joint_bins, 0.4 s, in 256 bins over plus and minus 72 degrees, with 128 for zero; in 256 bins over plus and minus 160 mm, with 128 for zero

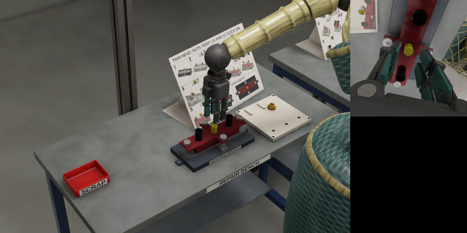R joints 130 35 54 118 -64 -69 -16, 624 -95 152, -1 -1 -100, -99 12 1, 38. Torso joints 612. Base. Camera -318 967 1211, 59 -54 -60, -68 -73 0

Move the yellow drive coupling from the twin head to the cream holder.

123 127 125 129 122 134 131 86 128 128 128 128
